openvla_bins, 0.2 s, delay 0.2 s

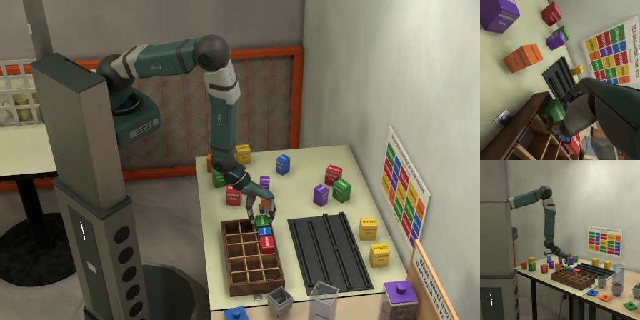R 70 190 1880, 5 97 23, 99 -7 9, 22, tips 17 21 124, 15 71 125, 6 44 66. Base. Camera 1356, -2 -80 -60

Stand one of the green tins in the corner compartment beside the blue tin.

128 128 128 128 128 128 71 127 124 128 128 132 128 128 128 128 128 128 128
